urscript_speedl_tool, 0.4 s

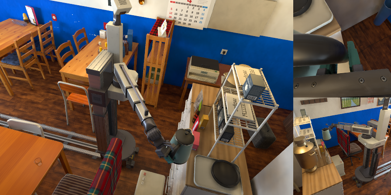R 236 982 552, 62 62 -48, -57 -6 -82, 23. Base. Camera 2169, 6 67 74, 100 -9 0

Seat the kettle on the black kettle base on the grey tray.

speedl(in_tool([0.001, 0.000, 0.000, 0.00, 0.01, 0.01]), a=5)
rq_move(254)
set_base([0.000, 0.000, 0.000])
